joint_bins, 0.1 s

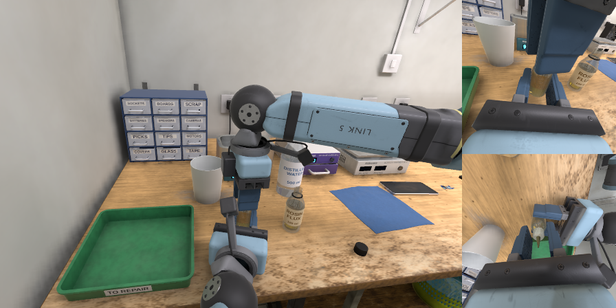R joints 56 -10 -73 62 -130 92 155, 572 166 111, 0 0 -100, -100 -2 0, 29. L joints -6 8 -16 96 -41 2 -134, 574 166 57, 95 -31 0, -31 -95 0, 29. Torso joints 288. Camera 225 262 363, 90 -16 -41, -16 -99 5

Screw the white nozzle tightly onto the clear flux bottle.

131 129 123 128 134 125 94 79 128 128 128 128 128 128 128 66 128
